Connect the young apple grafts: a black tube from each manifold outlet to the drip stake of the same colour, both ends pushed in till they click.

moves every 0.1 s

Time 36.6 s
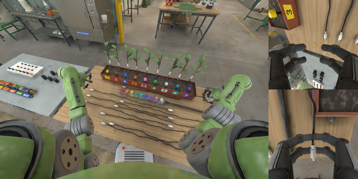C555 R645661340489598516526487596000t518493630i518507631m482511628r482488627e594597280 L405645372492586551468546417034t518525630i518475631m482475631r482525631e440611272 E500555

R460484516515499514500 L530514501499504488500
R460483515515499514500 L531512500498503488500
R461480514515498514500t501525478 L531512499498503488500
R461479511515498514500 L530511499498504488500
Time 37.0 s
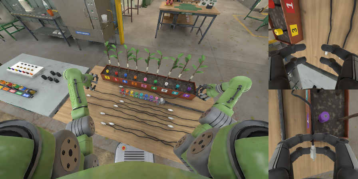C555 R629654347472589536529472592000t518492630i518506630m482511628r482488627e588598274 L418650372509587548472549417034t518525630i518475631m482475631r482525631e441611271 E500555

R460477510515497515500 L529510498498504488500
R460475508515496515500 L529509497498503488500
R460472505515496514500 L529509497497503488500
R461470502514495514500 L529508496497503488500
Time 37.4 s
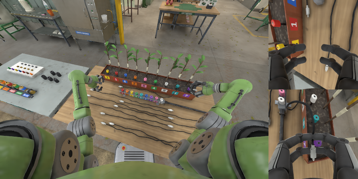C555 R612643352454573551531459586000t519493630i518507631m482511628r482488627e582597269 L431655371525586544476550417034t518525630i518475631m482475631r482525631e442611271 E500555

R461469499514494515500 L529506496497503488500
R462467497514494515500 L529506495497503488500
R462466494514493514500 L528505495497503488500
R463465491513492514500 L527505494496503489500
